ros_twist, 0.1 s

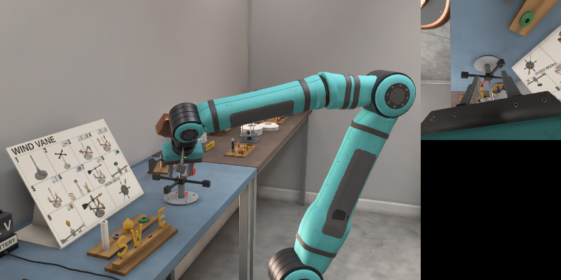R 406 84 943, 40 -43 -81, 74 68 1, 46. Camera -247 1070 1340, 47 -85 -24, -88 -48 -1

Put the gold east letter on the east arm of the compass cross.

twist: {linear: {x: -0.040, y: 0.251, z: -0.021}, angular: {x: 0.13, y: 0.13, z: -1.09}}
gripper: {position: 0.046}
